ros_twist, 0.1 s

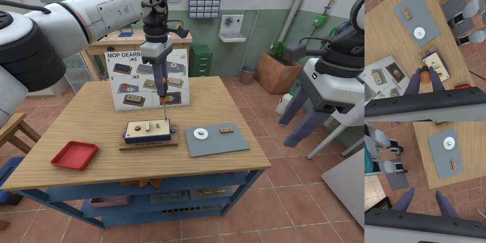R 410 -270 1090, 0 0 -100, 96 -27 0, 71. L 607 92 1087, 0 0 -100, -97 25 0, 29. Camera 152 3 1368, 71 2 -70, 3 -100 0

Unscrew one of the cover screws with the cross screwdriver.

right_twist: {linear: {x: 0.000, y: 0.000, z: 0.000}, angular: {x: 0.00, y: 0.00, z: 0.00}}
right_gripper: {position: 0.071}
left_twist: {linear: {x: 0.000, y: 0.004, z: -0.002}, angular: {x: -0.01, y: 0.01, z: -2.22}}
left_gripper: {position: 0.000}
